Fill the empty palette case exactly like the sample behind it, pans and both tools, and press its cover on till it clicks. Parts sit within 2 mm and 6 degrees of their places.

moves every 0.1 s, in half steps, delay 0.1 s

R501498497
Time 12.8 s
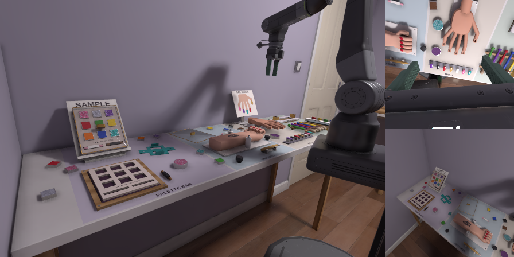C516 R605501537500600500559500581110e635410455

R495502491
R487508482
R474520465500502500500
R457530445500504500500
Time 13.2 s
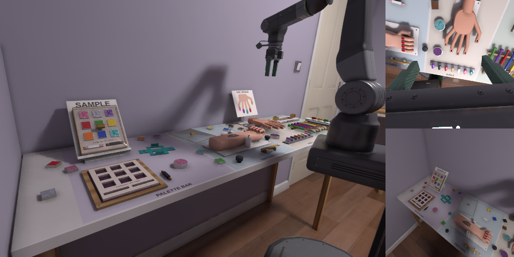C516 R602503533500600500559500581110e635410454

R445536430500506500500
R441540423500506500500
R439544420501506502500
R437544421501504502500
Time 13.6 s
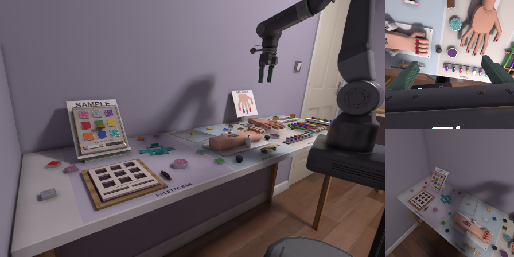C516 R589512517500600500563500578110e633409449

R437544421498504501500
R438544423498506501500
R438544423500506500500
R437544421500504500500
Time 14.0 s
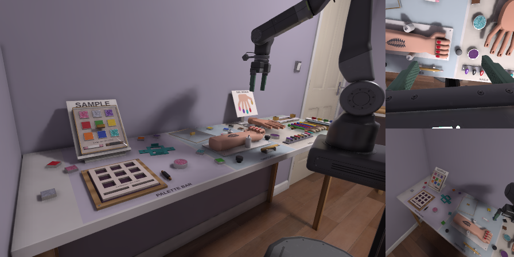C516 R576522500501600500566499575110e628410446

R437544421499504503500
R438544423499506503500
R438544423498506501500
R438544423498506501500
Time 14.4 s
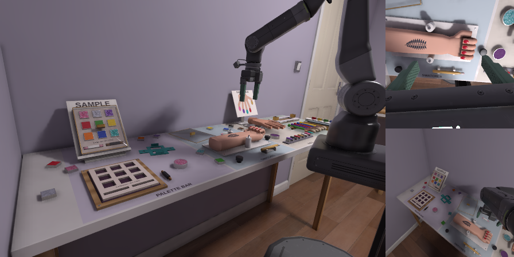C516 R562532483500600500569499573110e619412444

R438544423498506501500
R438544423498504501500
R438542423498504501500
R439542425500506500500
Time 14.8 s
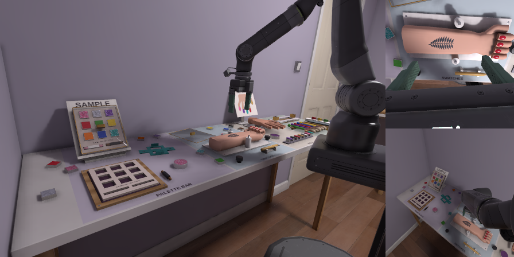C516 R549542466501600500572500570110e607416440

R446538435
R457532445499502503500
R469522461
R484516477
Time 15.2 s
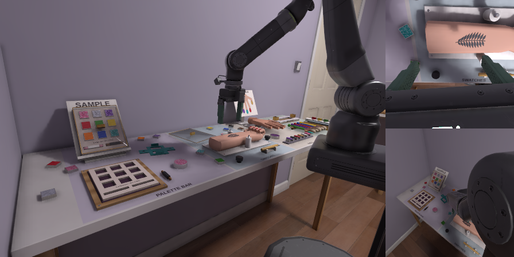C516 R539549453500600501573500568110e597420435

R494510490
hold
hold
R501498502
hold
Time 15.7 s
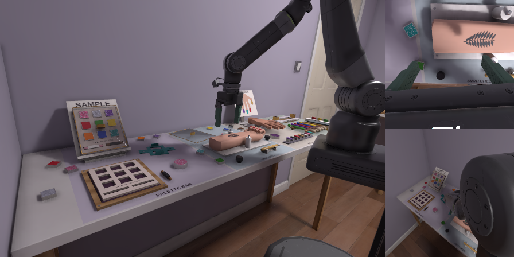C516 R538550452500600500573500568110e595421434

hold
R504496502
hold
R503498501
hold
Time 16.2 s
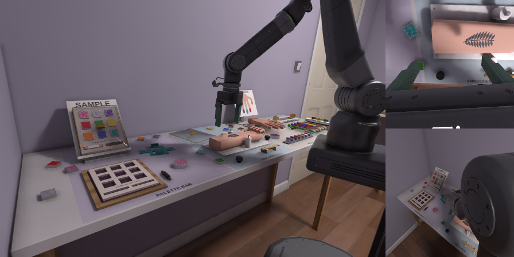C516 R538550452500600500573500568110e596421435

hold
B500501500
B501505500
B503513500
B506523500
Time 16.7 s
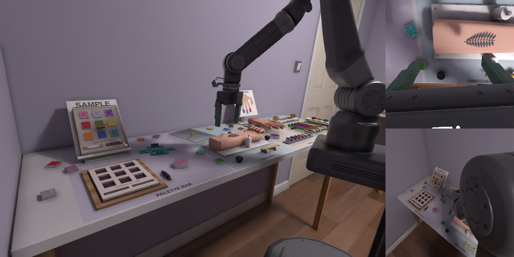C516 R536550451499600500573500568110e594421433

B508533500
B510540500
B511547500
B513553500
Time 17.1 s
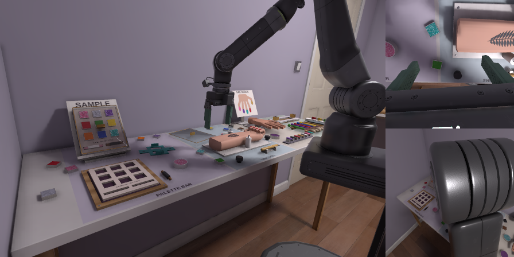C516 R523550440500600500573500568110e581421422

B514558500
B515562500
B516565500
B516567500
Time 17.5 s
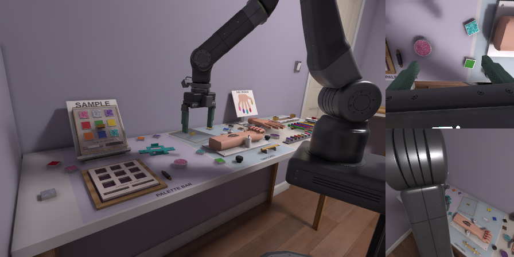C516 R502550422500600500573500568110e559421404

B516567500
B516566500
B516563500
B515560500
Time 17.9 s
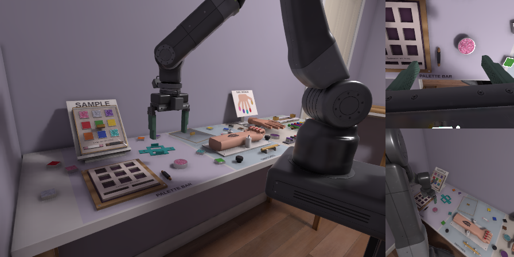C516 R479550402500600500573500568110e537421385

B513555500
B511549500
B510542500
B509535500
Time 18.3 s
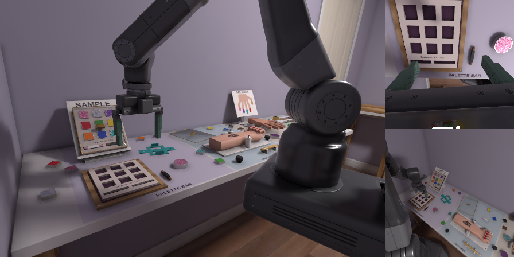C516 R462550388500600500573500568110e520421370

B507526500
B504517500
B502508500
hold
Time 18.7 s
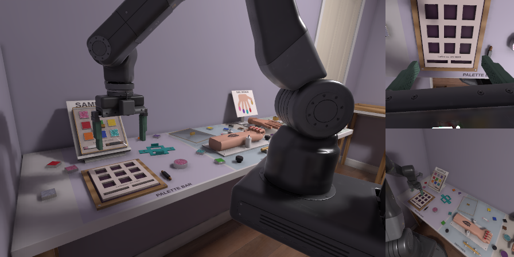C516 R455550382500600500573500568110e513421365

hold
hold
hold
R492502495501500502460
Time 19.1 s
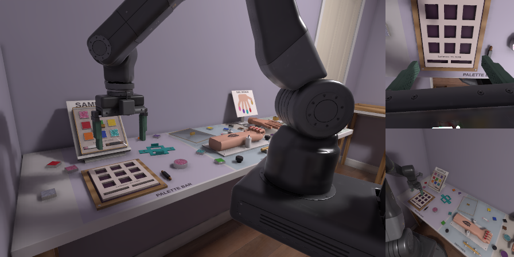C516 R455550383500600500573500568110e513421365

R479508489504500502460
R458516481506500506460
R439524474509500506500
R425528466511500510460
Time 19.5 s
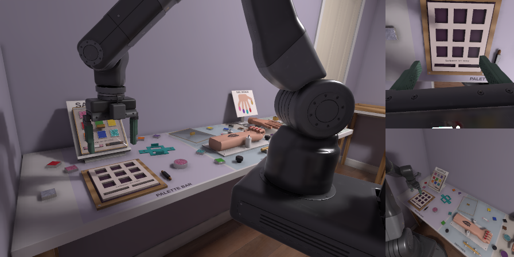C516 R447553379497600505573499568080e507425362

R419532463512500512460
R419534463510500513476
R419536463510502513500
R422538466512500512500
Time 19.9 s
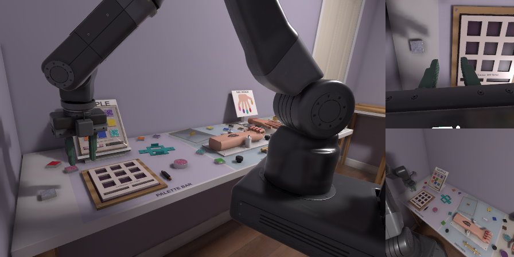C516 R428561370489599513574500568038e495434354

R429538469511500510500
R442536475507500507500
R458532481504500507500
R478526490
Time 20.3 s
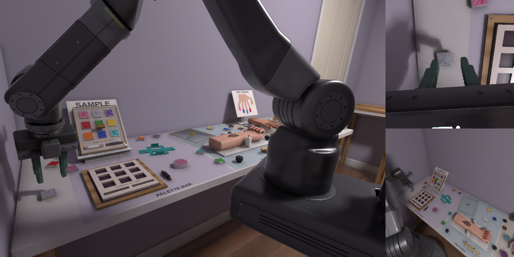C516 R415570364483597519574499568038e486444349

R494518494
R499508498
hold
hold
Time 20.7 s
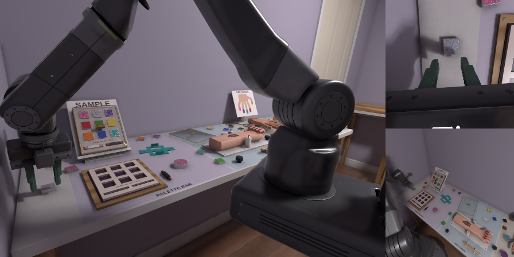C516 R414572364483597519574500568038e484446348

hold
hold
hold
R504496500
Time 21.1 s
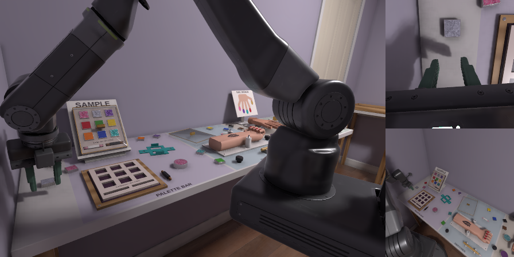C516 R414572364483597519574500568038e484446348

hold
hold
hold
R503482501
R504468500501500502500
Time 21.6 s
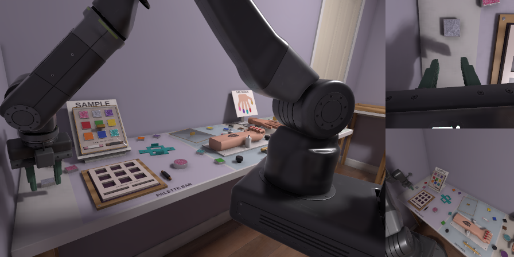C516 R414571364483597519574500568038e485445348

R508474498505502504500
R508490498508502505500
R487506525509502506500
R462514556507502507500
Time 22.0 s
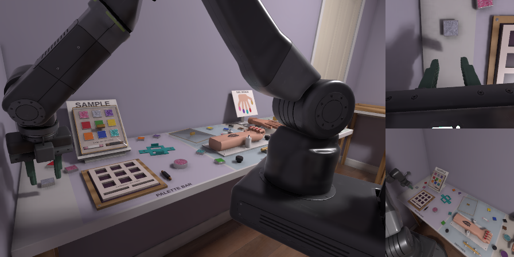C516 R413568365479595524574499567038e486444348

R459516563503502505500
R466510551502500503500
R479506531
R490506518
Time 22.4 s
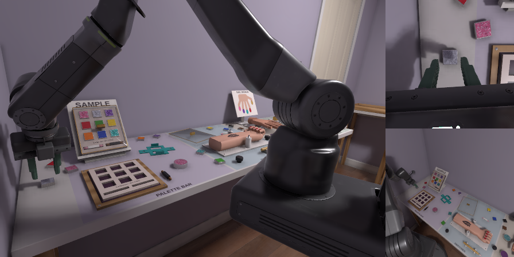C516 R405571376477594526575500566038e481449354

hold
hold
hold
R501510502500506500500
R499522503500510500500
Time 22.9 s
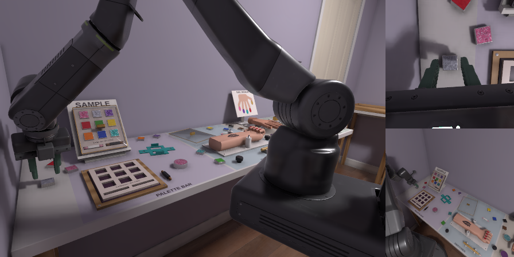C516 R405572377477594526575500566038e480450354

R501524502500508500500
R503516501500504500500
R503508501
R503504501
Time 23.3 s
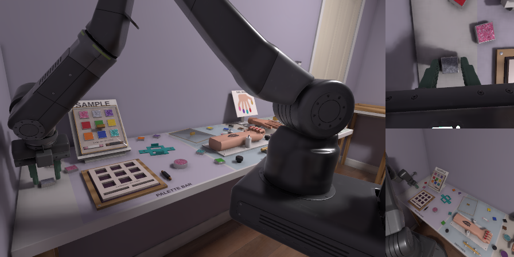C516 R405577377479594527578500562038e478453354

hold
hold
R503498501500500500487
hold
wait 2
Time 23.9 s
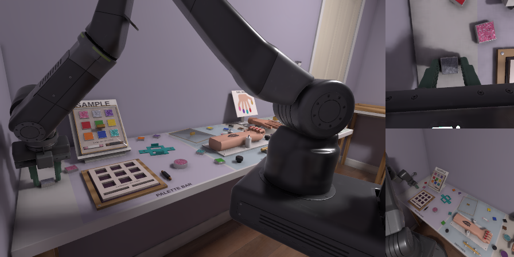C516 R405577377479594527578499562038e478454354

hold
hold
R503496501
R503484501501500502494
R507468503
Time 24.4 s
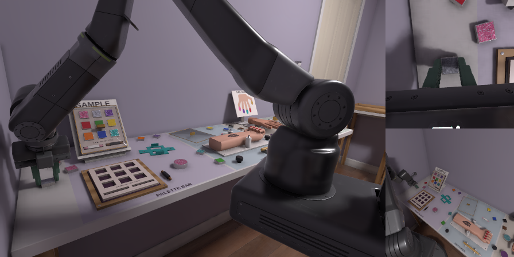C516 R405577377479594527578499562029e478453354

R525452513500502500500
R546446526
R568456538
R582470546500502500500
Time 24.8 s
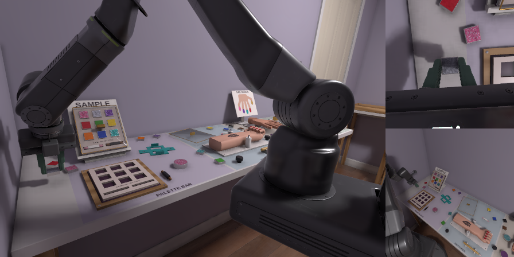C516 R411567381479594527579500562029e486443357

R589484549
R590496550500502500500
R586506548500502500500
R581512544500502500500
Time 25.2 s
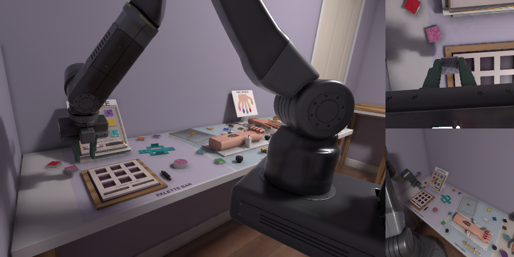C516 R430565392479594528580500561029e494435364

R567518536500502500500
R550524528
R529524517
R513518506
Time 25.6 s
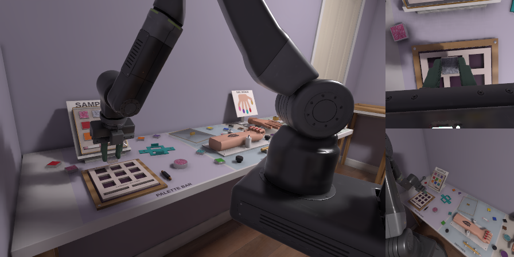C516 R443570399479594528580500560029e494434370

R506510501
hold
hold
hold
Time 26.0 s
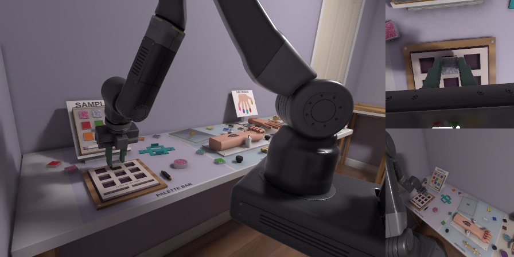C516 R443572400479594528580500560029e493435370

R500504500
R500510500
R500510500
R503508501
R503508501
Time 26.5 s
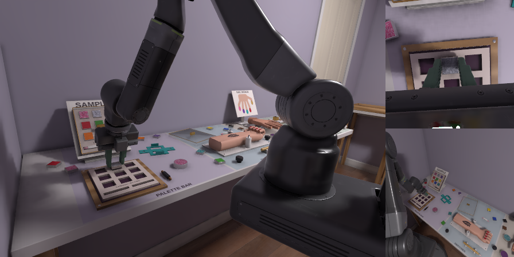C516 R443574400479594528580500560029e492437371

R503506501
R502502499
hold
hold
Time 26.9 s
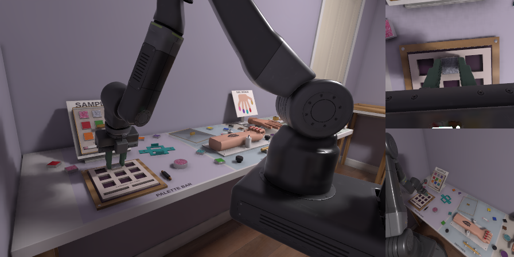C516 R443575400479594528580500560029e491438371

R503500501500500500510
R503500501500500500505
hold
hold
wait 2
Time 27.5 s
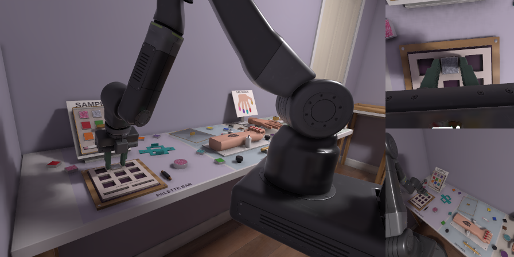C516 R443575400479594528580500560034e491438371

R503492501
R500480500499500498500
R488470500495496496500
R470470497490492492500
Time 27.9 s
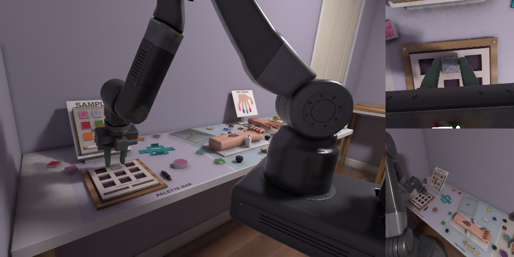C516 R442572400480595526580500561034e493435370

R457474496487490490504
R439482493484488486500
R422490492482484483500
R414498490480482482500
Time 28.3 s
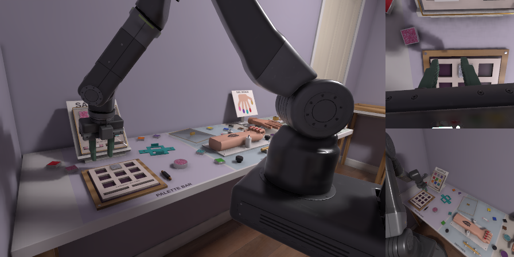C516 R428568398489598514574499568038e490439370

R417504490481482484500
R429510495484486486500
R444514497488490488500
R466514498494494494500
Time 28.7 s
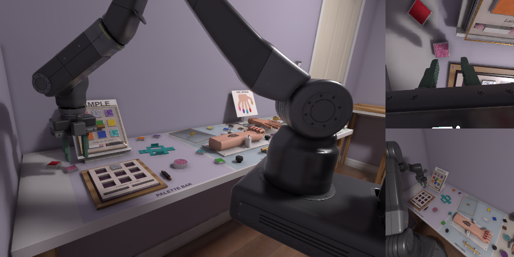C516 R412570397499600501566500575038e479451373

R484514501
R496508500
R500504500500500500500
hold
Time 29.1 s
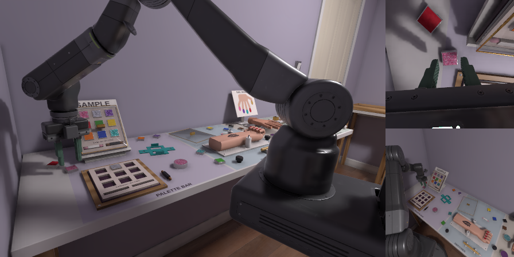C516 R410572396500600500565500576038e477454373

R503498501
hold
R503506501
R504520500500504500500
R504524500
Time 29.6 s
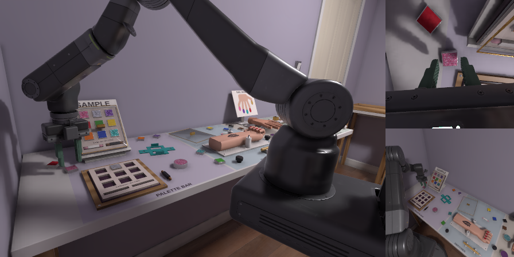C516 R410575396500600500566500575038e476455373

R502520499
R502512499
R503506501
hold
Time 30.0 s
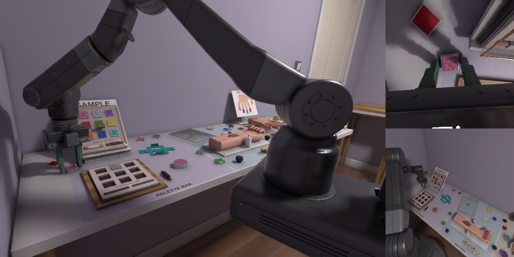C516 R410578396500600500566500575038e475457373

hold
R502498499500500500487
hold
hold
hold
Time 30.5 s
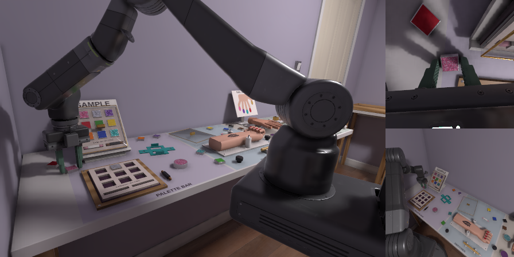C516 R410578396501600500566499575038e475458373

hold
hold
R503494501501502502494
R503480501
R512464500498504501500
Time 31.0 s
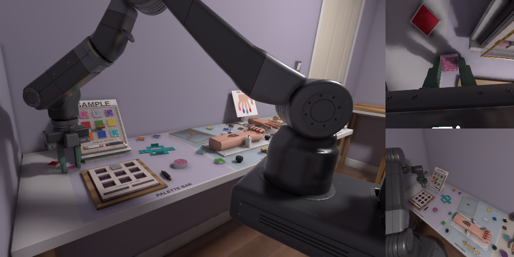C516 R410577396500600501567499574029e476456373

R538454493498510501500
R564454489500516500500
R583470486500520500500
R588492486499520498500
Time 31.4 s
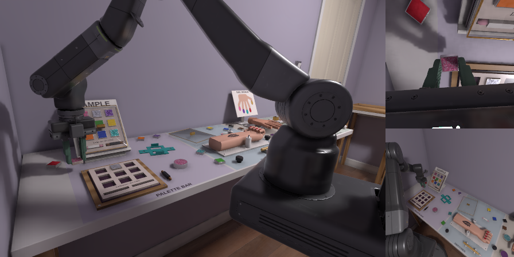C516 R419569395499600500573500568029e485445372

R577508488499516498500
R558516490500512500500
R534518493
R517516497
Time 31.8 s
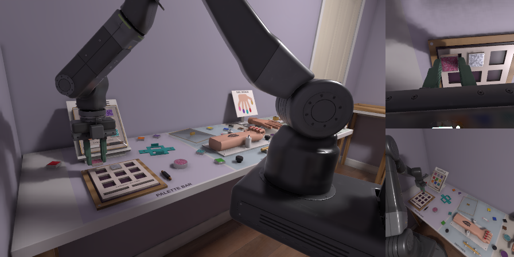C516 R434571392499600500580500560029e488440371

hold
hold
hold
hold
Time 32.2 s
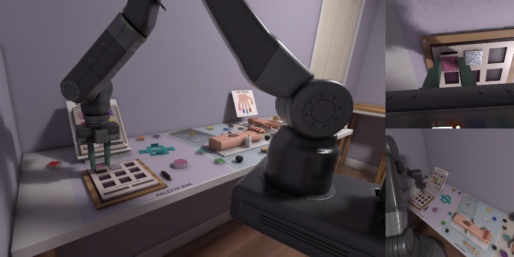C516 R435573392500600500580500560029e488441371

R503504501
R502508499
R502510499
R503508501
R503508501
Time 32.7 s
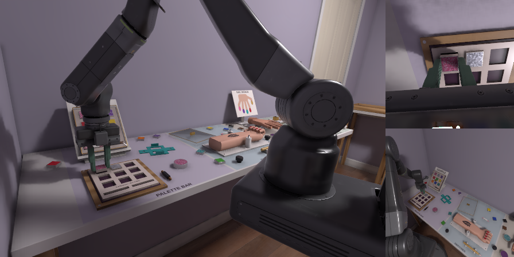C516 R435575392500600500580500560029e487442371

R503506501
hold
hold
hold
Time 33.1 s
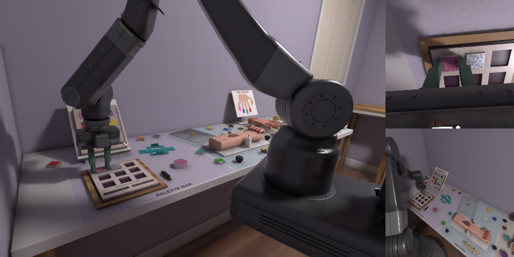C516 R435576392500600500580500560029e486443371

R503498501500500500510
R503498501500500500505
hold
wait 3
R501490502500498500500
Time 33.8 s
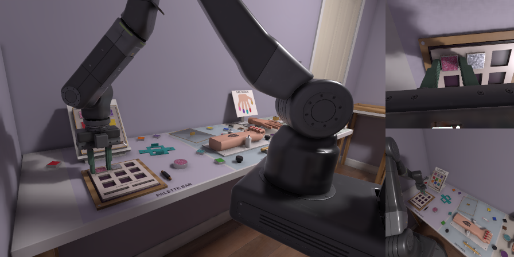C516 R435576392500600500580500560034e486443371

R501474502
R507456519501494502504
R516444549504486502500
R524448577504482502500
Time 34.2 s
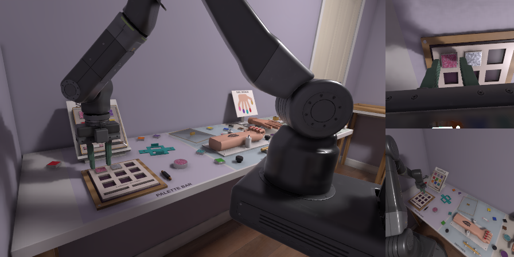C516 R436569395499600501578500563034e491438373

R528460595505480504500
R529472604505480504500
R530478606505480504500
R530484606505480504500
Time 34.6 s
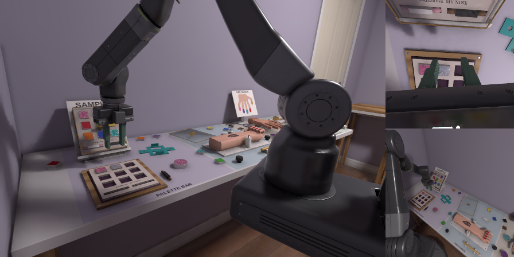C516 R441561416496600503568500574038e498434384

R530490606505480504500
R530494606503480505500
R531496608503480505500
R531500608505478504500
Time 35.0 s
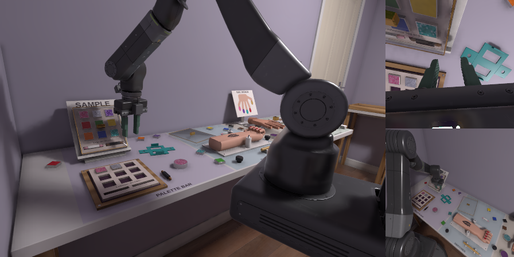C516 R447560439492600505556501583038e502435396

R530504606505478504500
R529508604503480505500
R529510604503480505500
R528516603503480505500
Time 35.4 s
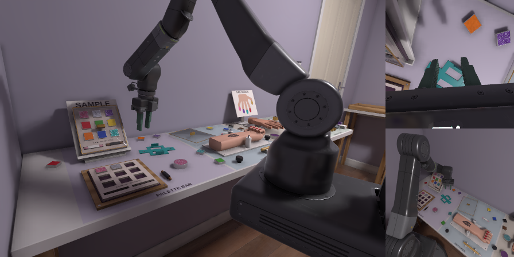C516 R453561463487599505542500591038e504440410

R529522600503480505500
R526528588502484503500
R521532569502490503500
R513532544
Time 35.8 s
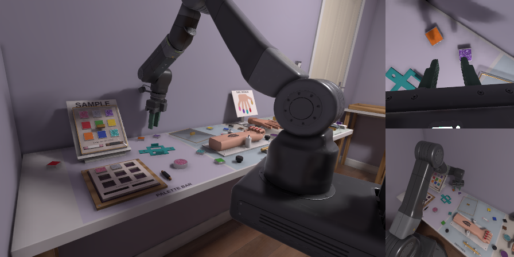C516 R458567483484599504529500596038e506448423

R507528519
R502518503
R502506499
hold
